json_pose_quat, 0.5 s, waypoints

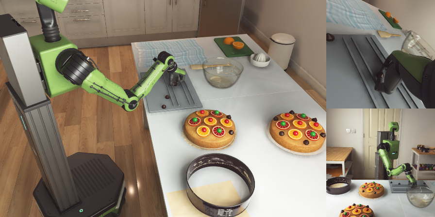R 623 -138 11, -7 -1 -100, 100 6 -7, 9, tips 17 29 106, 18 61 108, 7 44 68, -10 42 61. Base. Camera -296 -1197 907, 49 63 -61, 79 -62 0
{"arm": {"position": [0.623, -0.138, 0.011], "rotation": [0.023, -0.685, -0.728, 0.026], "gripper": 0.009, "thumb": [0.017, 0.029, 0.106], "index": [0.018, 0.061, 0.108], "middle": [0.007, 0.044, 0.068], "ring": [-0.010, 0.042, 0.061]}, "base": [0.000, 0.000, 0.000]}

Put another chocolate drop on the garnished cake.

{"arm": {"position": [0.619, -0.161, 0.084], "rotation": [0.024, -0.680, -0.732, 0.027], "gripper": 0.007, "thumb": [0.017, 0.030, 0.106], "index": [0.018, 0.059, 0.107], "middle": [0.007, 0.044, 0.067], "ring": [-0.010, 0.042, 0.060]}}
